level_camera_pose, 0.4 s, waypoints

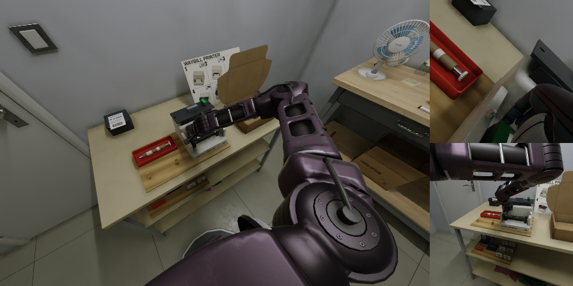R -106 528 425, -2 100 0, -59 -2 81, 10, tips 12 27 102, 12 62 104, 6 38 53, -9 36 47, -18 35 43. Camera 628, 0 79 61, 100 0 0
R474632356498600500441498581010t500500500i500500500m500500500r500500500l500500500

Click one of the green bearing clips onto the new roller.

R474635356499600499441500581000t507537477i511450471
